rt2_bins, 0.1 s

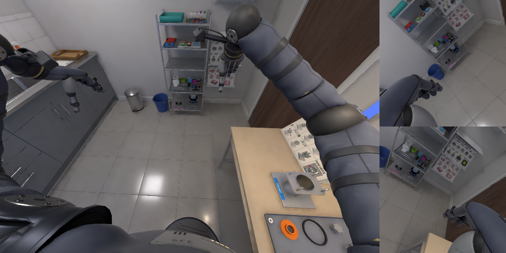R 610 -6 551, 0 0 -100, 100 0 0, 96, tips 15 -12 123, 21 106 124, 4 106 125, -13 107 122, -28 104 102. L 415 449 535, 0 0 -100, -100 0 0, 96, tips 15 12 123, 21 -106 124, 4 -106 125, -13 -107 122, -28 -104 102. Base. Head 12 49. Camera 127 19 809, 65 14 -75, 21 -98 0

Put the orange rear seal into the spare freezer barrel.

0 128 128 128 128 128 128 0 128 128 128 128 128 128 128 128 128 128 128 128 128 128 128 128 128 128 128 128 128 0 128 128 128 128 128 128 128 128 128 128 128 128 128 128 128 142 128 115 128 128
